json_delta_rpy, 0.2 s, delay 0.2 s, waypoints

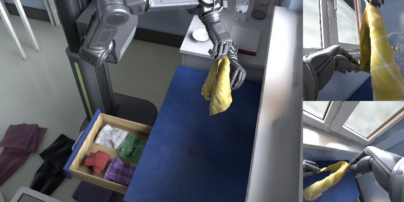R 567 -198 533, 9 -12 -99, 71 -68 15, 0, tips 11 39 104, 18 43 106, 2 38 106, -10 38 102, -24 39 92. L 620 -155 354, -1 -88 -48, -64 37 -67, 0, tips 13 -34 106, 18 -44 106, 3 -39 106, -10 -38 102, -23 -40 92. Base. Camera 606 -992 1217, -23 60 -77, 95 32 -3

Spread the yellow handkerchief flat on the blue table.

{"right": {"position": {"x": -0.6, "y": -0.5, "z": -0.5}, "rotation": {"roll": -0.1, "pitch": 0.1, "yaw": 0.0}, "thumb": {"thumb_x": 3.5, "thumb_y": 19.8, "thumb_z": -10.0}, "index": {"index_x": -2.5, "index_y": -13.8, "index_z": -6.0}, "middle": {"middle_x": 1.9, "middle_y": -4.8, "middle_z": -3.5}, "little": {"little_x": 0.0, "little_y": 0.6, "little_z": 0.0}}, "left": {"position": {"x": -0.1, "y": 0.2, "z": 0.2}, "rotation": {"roll": 0.3, "pitch": 0.4, "yaw": -0.1}, "thumb": {"thumb_x": 1.9, "thumb_y": -28.5, "thumb_z": -11.1}, "index": {"index_x": -1.7, "index_y": 14.4, "index_z": -6.1}, "middle": {"middle_x": 1.1, "middle_y": 7.0, "middle_z": -4.0}, "ring": {"ring_x": 0.0, "ring_y": 0.1, "ring_z": 0.0}, "little": {"little_x": 0.6, "little_y": -0.8, "little_z": -0.2}}, "base": {"forward": 0.4, "left": 0.0, "turn_left": 0.0}}
